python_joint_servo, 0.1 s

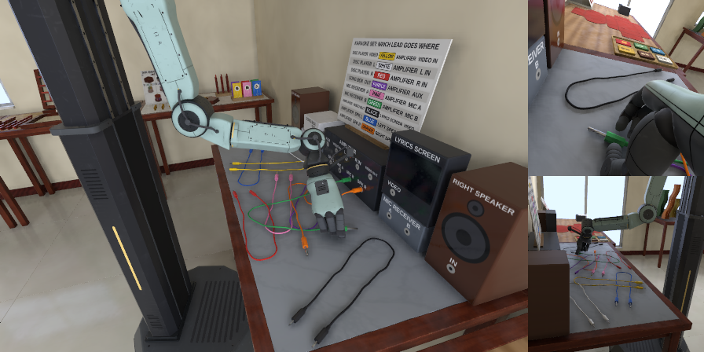R joints 0 3 77 -41 -73 113, 538 -135 804, 29 -4 -96, -13 -99 0, 11, tips 22 35 129, 23 78 131, 7 53 90, -14 48 80. Torso joints 803. Base. Camera 366 -714 1310, -5 87 -49, 100 3 -6
arm.servo_j([0.005, 0.051, 1.347, -0.713, -1.277, 1.965])
arm.gripper.move(0.011)
arm.move_thumb(0.022, 0.035, 0.129)
arm.move_index(0.023, 0.078, 0.131)
arm.move_middle(0.007, 0.053, 0.090)
arm.move_ring(-0.014, 0.048, 0.080)
torso.move(0.803)
base.move(0.000, 0.000, 0.000)

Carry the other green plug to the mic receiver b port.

arm.servo_j([0.006, 0.057, 1.319, -0.718, -1.258, 1.981])
base.move(0.000, 0.000, 0.001)
